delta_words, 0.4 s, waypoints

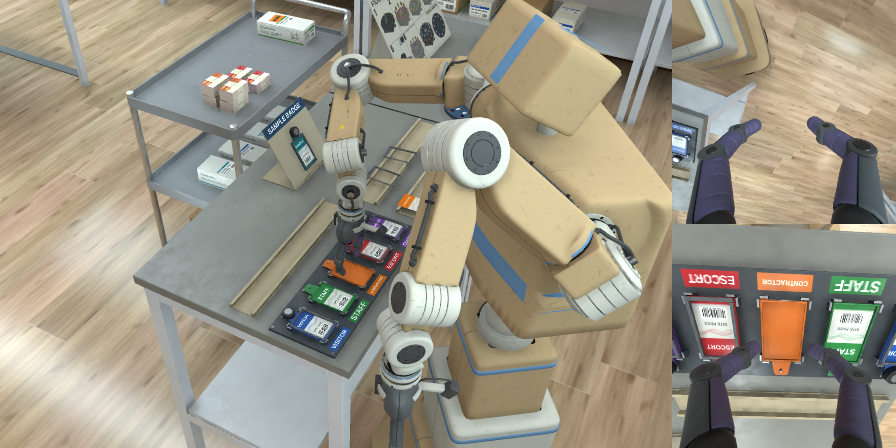R 29 1148 1168, -1 100 0, -48 0 -88, 54, tips 0 -36 146, 0 35 146. L 91 978 610, 0 100 0, -9 0 -100, 53, tips 0 35 146, 0 -35 147. Base. Camera 1204, 0 66 75, 100 0 0

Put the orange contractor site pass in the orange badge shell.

R right 1 up 5 tipaway 0 open 1t500500500i500501500 L right 0 close 1t500500500i500499500 B500500500
